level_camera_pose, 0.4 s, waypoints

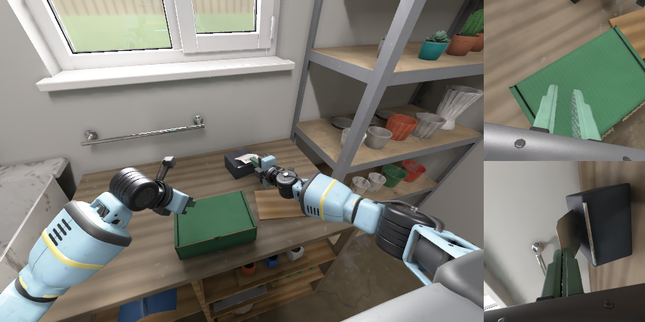R 47 504 621, -50 20 84, 10 98 -18, 0. L -162 470 382, 28 82 50, 88 0 -48, 18. Base. Camera 626, 0 63 78, 100 0 0
R512626405450520584510598482000 L460618346528582550588500452018 B500500500

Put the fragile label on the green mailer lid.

R513615396435522573515598484000 L460618345
